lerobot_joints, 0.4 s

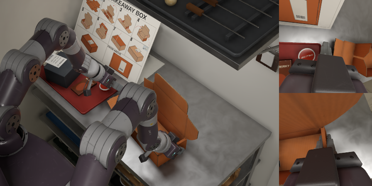R joints -16 46 35 90 32 -30 -8, 537 -114 33, 61 -10 -79, -16 -99 1, 14. L joints 19 60 16 82 -78 -28 60, 587 264 34, 53 -30 -79, -15 -95 26, 0. Torso joints 807. Base. Camera -163 -623 1311, 46 47 -75, 71 -70 0
{"right_j1.pos": -16.0, "right_j2.pos": 46.0, "right_j3.pos": 34.8, "right_j4.pos": 90.3, "right_j5.pos": 32.0, "right_j6.pos": -30.1, "right_j7.pos": -8.2, "right_grip.pos": 15, "left_j1.pos": 19.1, "left_j2.pos": 60.1, "left_j3.pos": 16.3, "left_j4.pos": 82.4, "left_j5.pos": -78.5, "left_j6.pos": -27.6, "left_j7.pos": 60.5, "left_grip.pos": 0, "t1.pos": 806.9, "forward.pos": 0.0, "left.pos": 0.0, "turn_left.pos": 0.0}

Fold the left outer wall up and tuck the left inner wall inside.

{"right_j1.pos": -15.9, "right_j2.pos": 45.8, "right_j3.pos": 34.9, "right_j4.pos": 90.5, "right_j5.pos": 31.9, "right_j6.pos": -30.2, "right_j7.pos": -8.2, "right_grip.pos": 12, "left_j1.pos": 18.6, "left_j2.pos": 59.7, "left_j3.pos": 16.6, "left_j4.pos": 82.5, "left_j5.pos": -77.6, "left_j6.pos": -27.5, "left_j7.pos": 60.0, "left_grip.pos": 0, "t1.pos": 806.9, "forward.pos": 0.2, "left.pos": 0.0, "turn_left.pos": 0.0}
